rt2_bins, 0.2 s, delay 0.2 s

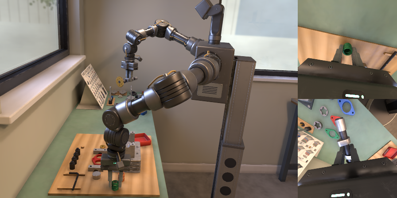R 571 -203 1126, 0 0 -100, -90 43 0, 18. L 369 602 900, 0 0 -100, 96 28 0, 27. Base. Camera 80 1431 1533, 20 -93 -30, -97 -22 6

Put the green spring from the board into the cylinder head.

0 128 128 128 128 128 128 237 129 120 147 128 128 128 221 128 128 128
